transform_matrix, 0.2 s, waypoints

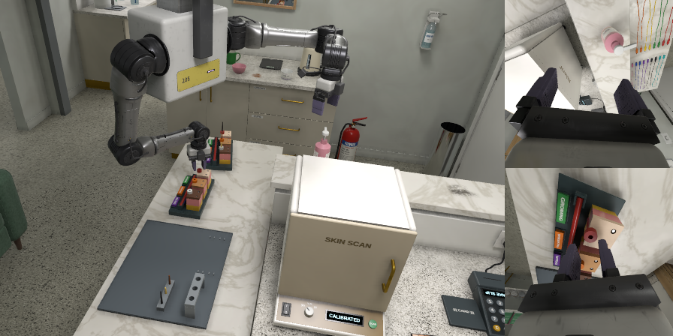R -10 94 135, 0 0 -100, 53 85 0, 32. L 485 209 560, 0 0 -100, 0 100 0, 94. Base. Camera 1034 -961 1134, -48 68 -56, 78 62 7
right matrix: -0.850 0.527 -0.001 -0.010 0.527 0.850 -0.002 0.094 0.000 -0.003 -1.000 0.135; gripper: 0.032
left matrix: -1.000 0.000 -0.001 0.485 0.000 1.000 0.000 0.209 0.001 0.000 -1.000 0.560; gripper: 0.094
base: 0.000 0.000 0.000

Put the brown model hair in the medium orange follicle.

right matrix: -0.782 0.624 0.003 0.068 0.624 0.782 -0.007 -0.023 -0.006 -0.004 -1.000 0.143; gripper: 0.022
